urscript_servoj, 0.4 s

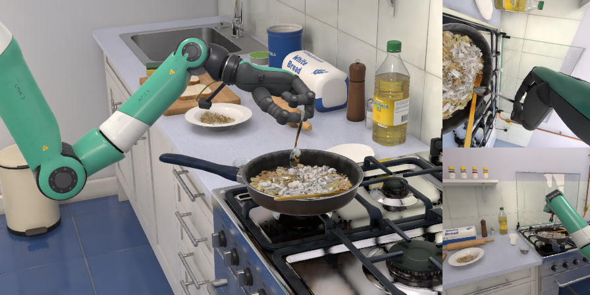R joints 42 12 118 -40 -67 -40, 410 -532 237, -45 -79 -42, 85 -52 6, 0, tips 24 46 134, 27 67 136, 9 55 85. Camera -909 -1034 769, 82 43 -39, 45 -89 -4
servoj([0.7339, 0.2074, 2.0510, -0.6993, -1.1733, -0.6951])
rq_move(255)
set_thumb([0.024, 0.046, 0.134])
set_index([0.027, 0.067, 0.136])
set_middle([0.009, 0.055, 0.085])

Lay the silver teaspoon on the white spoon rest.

servoj([0.7022, 0.2535, 2.0024, -0.7641, -1.2401, -0.5697])
set_thumb([0.025, 0.050, 0.133])
set_index([0.028, 0.061, 0.133])
set_middle([0.009, 0.055, 0.086])
